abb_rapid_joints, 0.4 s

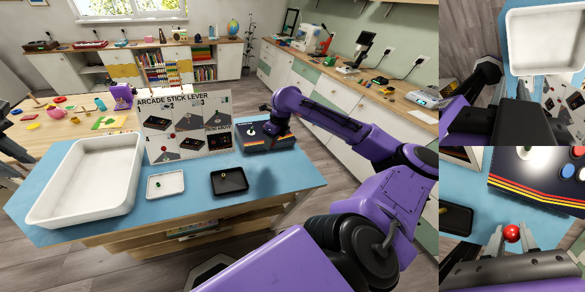R joints 106 88 83 113 -44 -122 -127, 419 -422 120, -1 0 -100, 25 -97 -1, 33. L joints 152 46 50 93 87 123 -126, 470 268 321, 0 0 -100, 88 -48 0, 25. Torso joints 658. Head -26 47. Camera 122 -35 574, 61 -30 -73, -44 -90 0
T_ROB_R: MoveAbsJ [105.7,88.2,83.1,112.8,-43.6,-121.9,-127.4], vmax, fine, tool0;
T_ROB_R: g_MoveTo 33.0;
T_ROB_L: MoveAbsJ [152.4,45.6,49.8,92.5,86.8,123.0,-126.5], vmax, fine, tool0;
T_ROB_L: g_MoveTo 24.8;
Set_torso [658.4];
Set_head [-26.0,47.0];

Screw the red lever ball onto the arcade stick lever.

T_ROB_R: MoveAbsJ [104.6,66.3,84.0,82.3,-43.7,-121.5,-141.5], vmax, fine, tool0;
T_ROB_R: g_MoveTo 0.3;
T_ROB_L: MoveAbsJ [152.4,45.5,49.8,92.4,86.8,123.1,-126.6], vmax, fine, tool0;
Set_head [-25.9,46.9];
